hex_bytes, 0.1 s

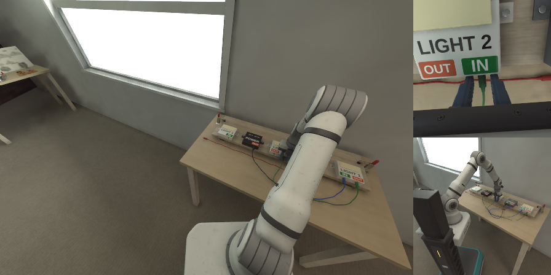R 463 690 522, 0 100 1, 88 0 -47, 25. Base. Camera 1551, 0 70 71, 100 0 0

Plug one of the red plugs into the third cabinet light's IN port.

7EE7F47B5800800800C4C800800800
